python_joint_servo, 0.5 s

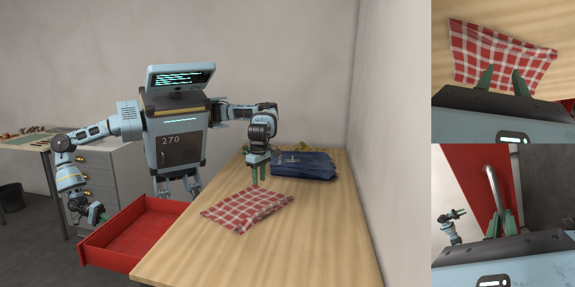R joints -26 76 -17 96 22 45 -74, 263 -404 739, 62 70 -36, -23 -27 -93, 12. L joints 118 33 -98 79 95 -85 -112, 588 214 966, 1 0 -100, 39 -92 0, 40. Torso joints 438. Base. Camera 1502 -316 1448, -90 34 -29, 37 93 -5
right.servo_j([-0.460, 1.334, -0.296, 1.679, 0.379, 0.790, -1.292])
right.gripper.move(0.012)
left.servo_j([2.065, 0.580, -1.714, 1.378, 1.651, -1.487, -1.948])
left.gripper.move(0.040)
torso.move(0.438)
base.move(0.000, 0.000, 0.000)

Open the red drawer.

right.servo_j([-0.502, 1.346, -0.278, 1.654, 0.396, 0.836, -1.309])
right.gripper.move(0.000)
